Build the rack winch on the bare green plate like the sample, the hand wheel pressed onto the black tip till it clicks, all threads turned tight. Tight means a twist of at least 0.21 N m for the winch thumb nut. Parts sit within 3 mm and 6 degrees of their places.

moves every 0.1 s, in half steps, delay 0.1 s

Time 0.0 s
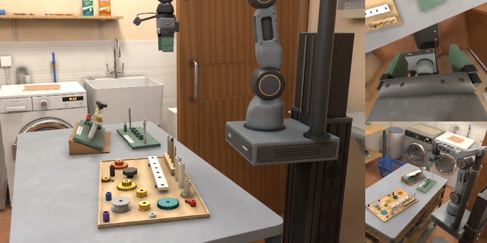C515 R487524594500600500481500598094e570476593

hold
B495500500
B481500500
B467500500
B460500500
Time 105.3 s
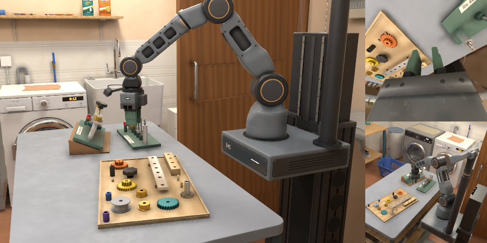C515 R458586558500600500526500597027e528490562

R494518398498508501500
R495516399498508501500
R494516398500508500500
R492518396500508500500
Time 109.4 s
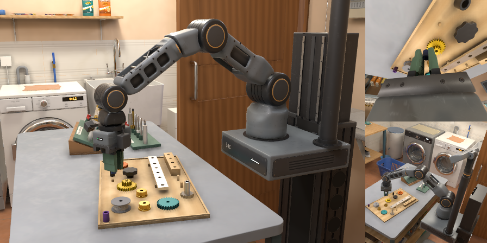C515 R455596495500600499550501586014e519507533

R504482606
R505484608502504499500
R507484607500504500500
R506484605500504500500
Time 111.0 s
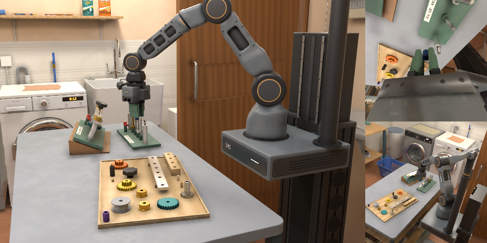C515 R460582589500600499560501580014e530489574

R504502576
R503510545503502500500
R502514519
R501510504
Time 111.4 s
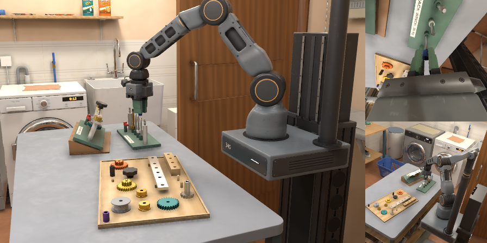C515 R460584601500600500562500579014e529491579

hold
hold
R499500498
hold
hold
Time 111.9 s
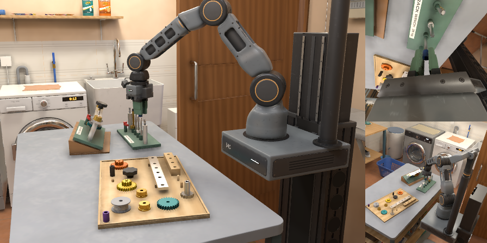C515 R460584601500600500562500579014e529491579

R500502500
R500506500498500501500
R502510499
R502512499
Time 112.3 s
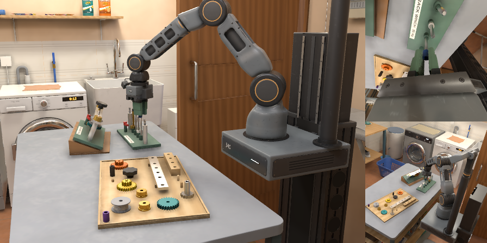C515 R460585601499600499562501579014e529491579

R500518500
R500524500
R500536500
R500546500
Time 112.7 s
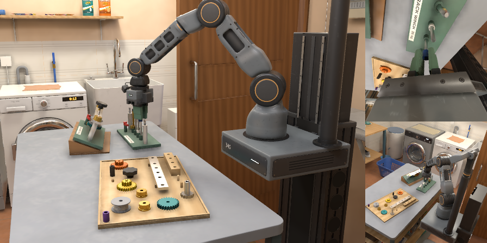C515 R461591600500600499562501579014e526493580

R500550500
R500548500
R502536499
R500522500
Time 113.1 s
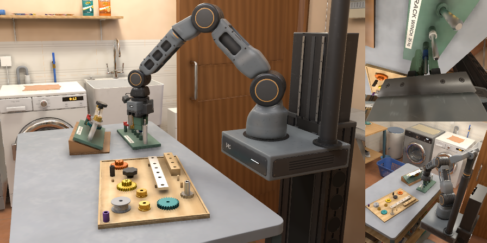C515 R460601601500600499562501579014e522497581

R500512500
R500506500
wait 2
R500504500499500498510
R500504500499500498508
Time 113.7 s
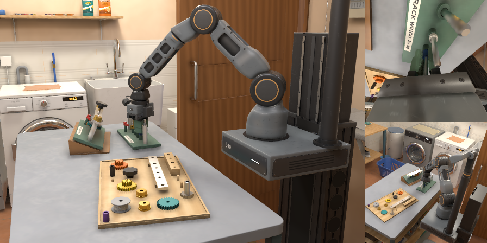C515 R460602601500600499562501579014e521498581

R500504500500500500500
hold
hold
hold
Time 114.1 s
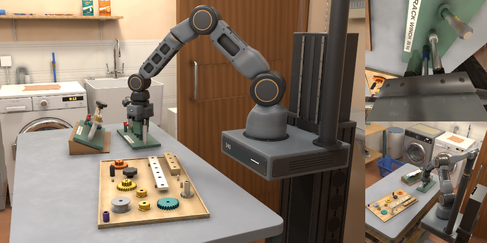C515 R460603601500600499562501579022e521498581

R500486500
R500464500
R500436500
R500414500
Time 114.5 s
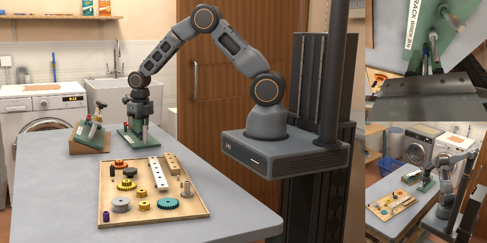C515 R461597600500600499562501579022e525495580

R497412482500496500500
R493430450500488500500
R487464422500480500500
R485498406500476500500
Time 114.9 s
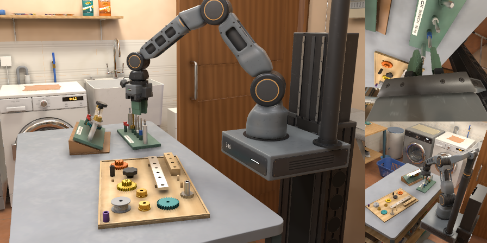C515 R459580591499600499555501584022e531489574

R486520401500476500513
R486530401500476500500
R487532402499476498500
R487534402499476498500
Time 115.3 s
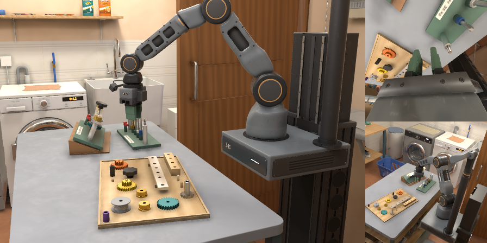C515 R457585572500600500540500591030e527491566

R486536401500476500500
R486536401500476500500
R487536402498476501500
R487534405498476501500
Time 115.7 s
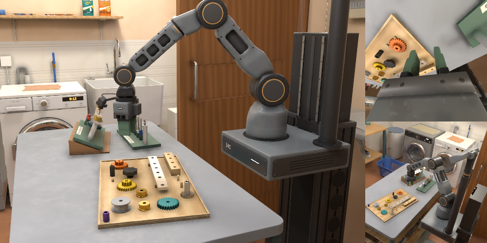C515 R453594547500600500521500598035e522496557

R488534414500478500500
R490536433500482500500
R493532458498488501500
R497524480
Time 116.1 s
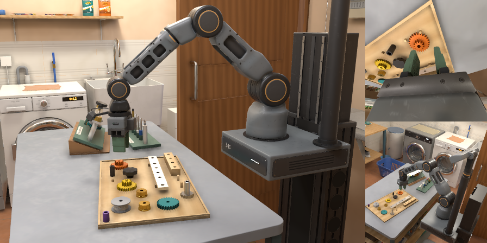C515 R452601533500600500508500600035e517502549

R500514493
hold
R500500500
hold
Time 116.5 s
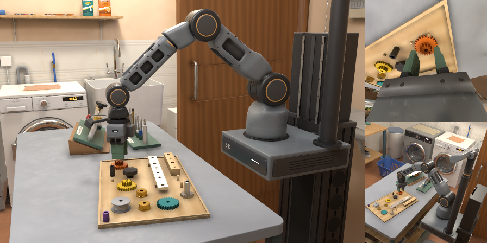C515 R451603531500600500507500600035e516503549

hold
R496514501
R493526500
R496528501
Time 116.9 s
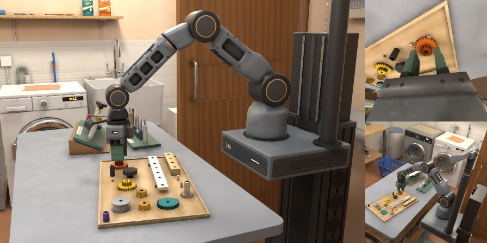C515 R450606531500600499507501600035e515505549

R500522500500498500500
R500510500
hold
hold
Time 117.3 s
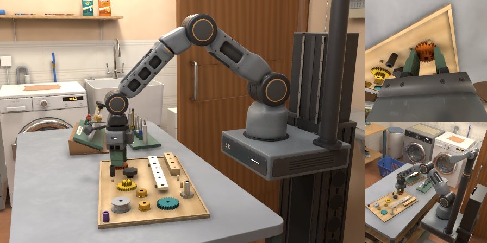C515 R450609531500600499506501600035e513506548

R500500500500500500465
hold
hold
hold
hold
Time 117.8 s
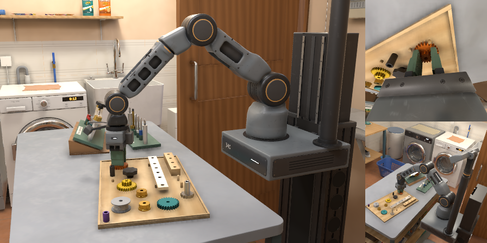C515 R450609531500600499506500600022e513506548

hold
R501486502
R501462504
R502446519500490500500
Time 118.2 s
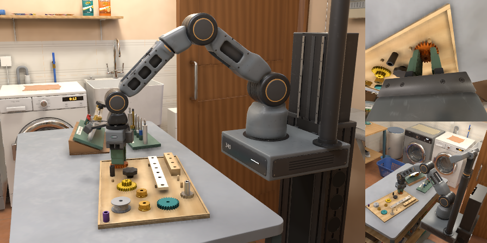C515 R450603532500600499505501600022e515504549

R501444542500474500500
R501454559500466500500
R501468562500464500500
R501476562502462499500
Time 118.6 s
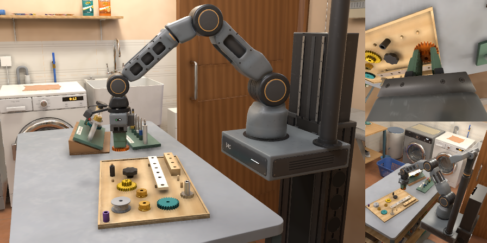C515 R451595543500600499483501598022e519498555

R502482563502462499500
R502484563500462500500
R504486562500462500500
R504486562500464500500
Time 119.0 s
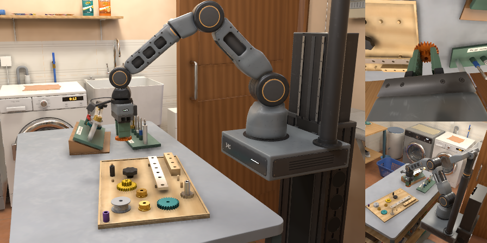C515 R451591558500600499452501588022e521496561

R502484563500462500500
R501484562500462500500
R501486562501464502500
R502486563503464500500
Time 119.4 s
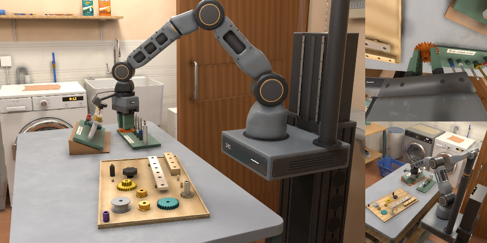C515 R452588572500600499429500571022e523494567

R504486562502462499500
R503486560500462500500
R501486562500462500500
R502484563500462500500
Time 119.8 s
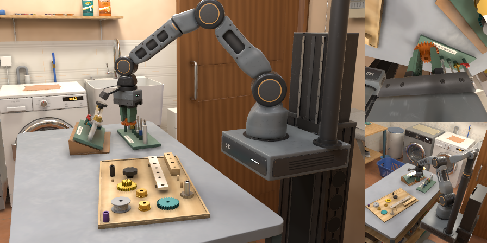C515 R452585584500600499414500550022e524494573

R503486560500464500500
R504486562500464500500
R502486563500462500500
R501486562501462502500
